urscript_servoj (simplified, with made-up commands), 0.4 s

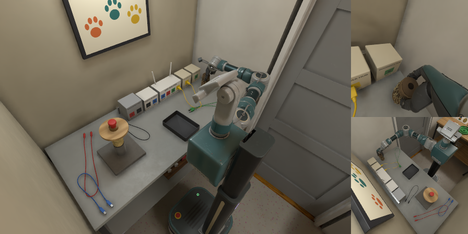R joints 110 81 -115 82 -118 61 -106, 546 -586 90, 16 10 -98, 49 -87 -1, 55, tips 16 13 125, 23 88 129, 6 79 126, -10 43 56, -22 41 51. Torso joints 612. Base. Camera -169 475 961, 48 -49 -73, -70 -71 2
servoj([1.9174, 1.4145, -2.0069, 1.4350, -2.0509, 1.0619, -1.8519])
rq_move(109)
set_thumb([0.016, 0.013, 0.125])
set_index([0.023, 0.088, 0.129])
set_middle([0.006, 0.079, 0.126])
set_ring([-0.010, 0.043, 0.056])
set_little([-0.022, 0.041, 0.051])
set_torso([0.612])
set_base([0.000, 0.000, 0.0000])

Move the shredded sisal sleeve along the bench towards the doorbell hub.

servoj([1.9181, 1.4182, -2.0061, 1.4397, -2.0529, 1.0635, -1.8512])
rq_move(113)
set_index([0.023, 0.089, 0.128])
set_little([-0.021, 0.041, 0.051])
set_base([0.000, 0.000, 0.0003])
